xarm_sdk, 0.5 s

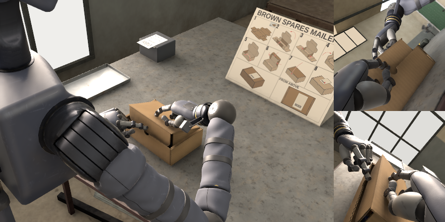R 446 -60 813, -5 35 -93, 11 93 35, 0, tips 33 78 94, 29 110 121, 5 40 64, -10 37 59, -22 38 55. L 374 46 761, 64 -41 -65, -44 51 -74, 0, tips 33 -78 94, 29 -111 121, 5 -40 64, -10 -38 58, -22 -38 54. Base. Camera -195 -682 1565, 56 56 -61, 72 -70 1
right.set_servo_cartesian([446.4, -59.9, 812.6, 159.6, -5.2, 175.0])
right.set_gripper_position(0)
right.move_thumb(32.8, 78.0, 94.4)
right.move_index(29.1, 109.9, 121.0)
right.move_middle(5.0, 40.4, 63.6)
right.move_ring(-9.9, 37.4, 59.1)
right.move_little(-22.0, 37.9, 54.8)
left.set_servo_cartesian([373.9, 46.0, 760.7, -131.4, 8.3, -129.6])
left.set_gripper_position(0)
left.move_thumb(33.1, -77.6, 94.1)
left.move_index(28.8, -111.0, 120.7)
left.move_middle(5.4, -40.1, 63.5)
left.move_ring(-9.6, -38.2, 58.2)
left.move_little(-21.7, -37.9, 54.5)
base.move(0.0, 0.0, 0.0)

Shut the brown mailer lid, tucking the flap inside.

right.set_servo_cartesian([437.0, -58.8, 799.4, 159.7, -3.6, 170.3])
right.move_thumb(32.9, 78.4, 94.2)
right.move_index(30.0, 107.4, 122.1)
right.move_middle(5.0, 39.9, 63.7)
right.move_ring(-10.1, 37.5, 59.5)
right.move_little(-21.8, 38.0, 54.9)
left.set_servo_cartesian([365.2, 95.7, 794.6, -128.3, 5.4, -133.8])
left.move_index(28.8, -110.5, 120.9)
left.move_middle(5.5, -40.2, 63.4)
left.move_ring(-9.7, -38.3, 58.0)
left.move_little(-21.5, -38.0, 54.6)
base.move(0.0, 0.1, 0.0)
